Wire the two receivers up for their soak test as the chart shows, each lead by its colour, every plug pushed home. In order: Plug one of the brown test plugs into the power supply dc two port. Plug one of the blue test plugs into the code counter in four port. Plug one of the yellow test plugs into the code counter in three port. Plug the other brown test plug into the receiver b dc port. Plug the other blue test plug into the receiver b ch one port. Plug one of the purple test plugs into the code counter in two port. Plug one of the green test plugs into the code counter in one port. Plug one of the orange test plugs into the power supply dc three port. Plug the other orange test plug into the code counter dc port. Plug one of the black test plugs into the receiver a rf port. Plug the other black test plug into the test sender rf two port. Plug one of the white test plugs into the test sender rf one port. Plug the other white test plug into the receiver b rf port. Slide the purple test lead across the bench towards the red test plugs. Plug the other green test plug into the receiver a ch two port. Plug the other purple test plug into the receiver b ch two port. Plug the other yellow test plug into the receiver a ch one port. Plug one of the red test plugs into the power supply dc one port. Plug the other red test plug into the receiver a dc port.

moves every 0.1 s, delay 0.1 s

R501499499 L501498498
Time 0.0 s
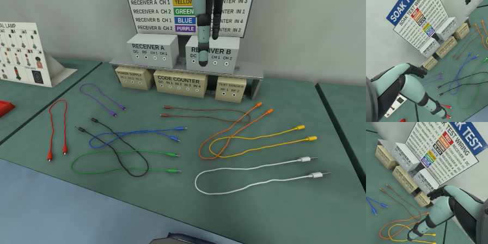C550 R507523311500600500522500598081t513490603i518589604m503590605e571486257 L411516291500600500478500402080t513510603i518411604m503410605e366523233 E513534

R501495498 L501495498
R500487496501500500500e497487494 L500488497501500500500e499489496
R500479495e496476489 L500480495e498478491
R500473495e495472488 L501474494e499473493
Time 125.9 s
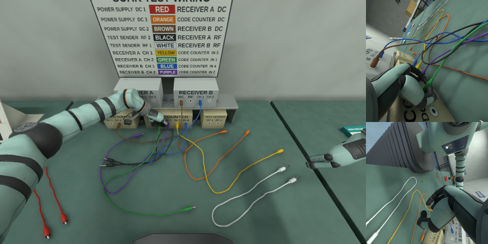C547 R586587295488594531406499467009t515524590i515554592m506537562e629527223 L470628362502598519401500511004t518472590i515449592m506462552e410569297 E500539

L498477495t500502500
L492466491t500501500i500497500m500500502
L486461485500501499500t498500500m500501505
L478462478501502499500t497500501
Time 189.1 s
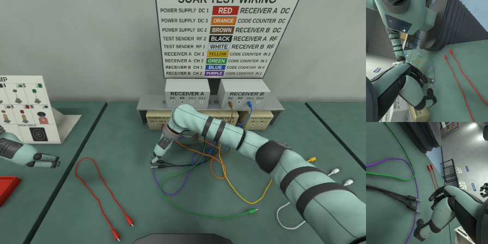C547 R475625321472594520442500418034t513507592i512571593m505536563e561585297 L410588295512594532406501534008t515475590i514445592m505464562e372517226 E500539

R504504498500513500500e512504497
R504504498500515500500
R504505498500517500500
R504505497500517500500
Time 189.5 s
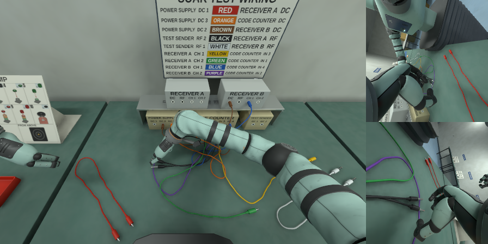C547 R476627320476594525428500431034t513507592i512571593m505536563e566587295 L410587295512594532406501534008t515475590i514445592m505464562e372517226 E500539

R504505497501517501500
R504506498501516501500
R504506498500515500500
R503505498500513500500
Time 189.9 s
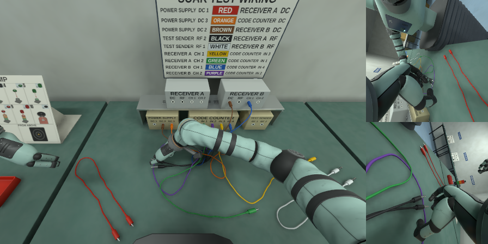C547 R478631320483594530412500452034t513507592i512571593m505536563e571591292 L410587295512594532406501534008t515475590i514445592m505464562e372517226 E500539

R502506498500510500500
R501508499500506500500
R501508499
R502508499
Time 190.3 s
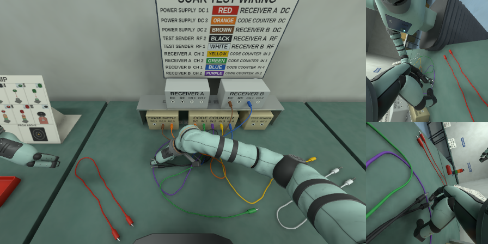C547 R479634320488594532406500466034t513507592i512571593m505536563e573594290 L410587295512594532406501534008t515475590i514445592m505464562e372517226 E500539

R502504498500496500500
R502500497500492500500
R502498497501488500500
R502498496501485500500
